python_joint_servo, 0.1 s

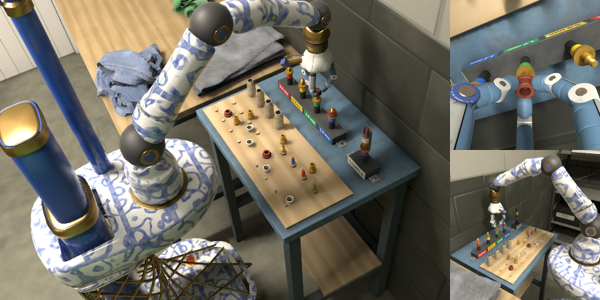R joints -1 38 7 80 -5 62 -32, 596 51 116, 0 0 -100, 76 65 0, 18, tips 0 -16 146, 15 8 146, -15 8 146. Torso joints 498. Base. Camera 1 -877 1101, 19 65 -74, 89 -43 -14
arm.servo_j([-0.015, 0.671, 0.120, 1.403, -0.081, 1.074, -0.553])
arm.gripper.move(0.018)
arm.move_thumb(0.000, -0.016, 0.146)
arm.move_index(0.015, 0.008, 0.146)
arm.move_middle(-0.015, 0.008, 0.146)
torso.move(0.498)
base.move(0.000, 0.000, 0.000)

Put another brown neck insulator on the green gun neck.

arm.servo_j([-0.016, 0.679, 0.120, 1.410, -0.082, 1.058, -0.552])
arm.gripper.move(0.002)
arm.move_thumb(0.000, -0.014, 0.145)
arm.move_index(0.011, 0.006, 0.145)
arm.move_middle(-0.012, 0.006, 0.145)
